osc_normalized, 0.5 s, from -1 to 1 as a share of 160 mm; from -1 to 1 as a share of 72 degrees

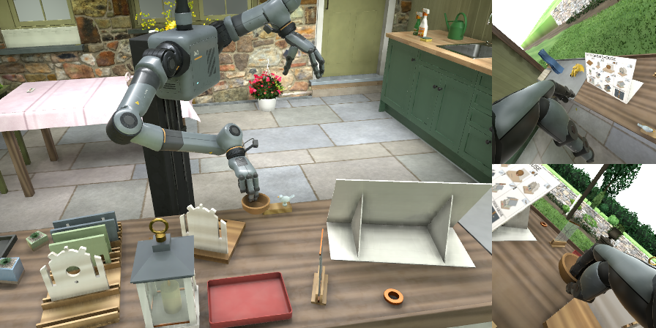R 459 -357 958, 19 -20 -96, 65 -71 27, 6, tips 17 35 123, 24 56 124, 6 57 124, -13 41 58. L 537 -60 1297, 0 0 -100, -100 0 0, 96, tips 17 13 122, 29 -106 123, 6 -107 125, -18 -107 121. Base. Camera 861 -1328 1640, -35 81 -47, 92 38 -3

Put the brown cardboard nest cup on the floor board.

[-0.625, -0.300, -0.343, 0.001, 0.003, -0.113, 1.00, 0.000, 0.000, 0.000, 0.000, 0.000, 0.000, 0.000, 0.000, 0.000, 0.000, 0.000, 0.000, 0.000, 0.000, 0.000, 0.000, 0.000, 0.000, -1.00, 0.000, 0.000, 0.000, 0.000, 0.000, 0.000, 0.000, 0.000, 0.000, 0.000, 0.000, 0.000, 0.000, 0.000, 0.000]
